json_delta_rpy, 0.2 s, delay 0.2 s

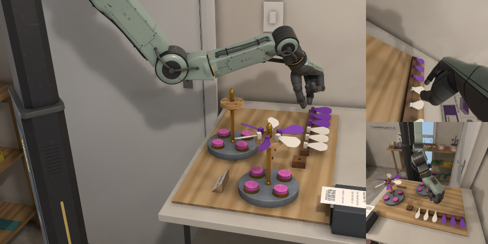R 700 -228 1001, 5 -14 -99, 93 37 -1, 9, tips 19 36 148, 21 76 150, 8 53 89, -13 48 80. Base. Camera -269 -1365 1622, 38 83 -42, 90 -44 -6

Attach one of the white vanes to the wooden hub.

{"arm": {"position": {"x": 3.3, "y": -0.9, "z": -2.2}, "rotation": {"roll": -0.2, "pitch": -0.1, "yaw": 0.4}}}
